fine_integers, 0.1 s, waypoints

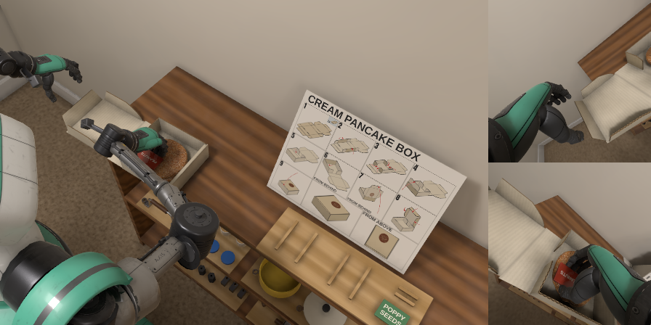R 491 139 800, 0 0 -100, 100 6 0, 40, tips 15 18 124, 21 73 126, 4 74 126, -13 72 121, -28 70 109. L 478 420 898, 8 -1 -100, -100 3 -8, 74, tips 15 -2 125, 21 -91 125, 4 -91 125, -13 -92 122, -28 -94 108. Base. Camera 13 -578 1948, 45 35 -82, 61 -79 0
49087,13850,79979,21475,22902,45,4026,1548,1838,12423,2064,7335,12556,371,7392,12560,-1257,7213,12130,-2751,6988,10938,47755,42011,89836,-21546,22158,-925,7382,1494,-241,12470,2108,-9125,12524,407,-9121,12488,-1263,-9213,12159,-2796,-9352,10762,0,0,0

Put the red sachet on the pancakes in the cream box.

49026,13802,80340,21476,22907,53,5938,1548,738,12423,2064,8635,12556,371,8592,12560,-1257,8713,12130,-2751,8588,11038,47778,42006,89840,-21546,22158,-926,7414,1473,-289,12469,2106,-9140,12523,409,-9135,12490,-1261,-9227,12158,-2785,-9374,10802,-22,16,5
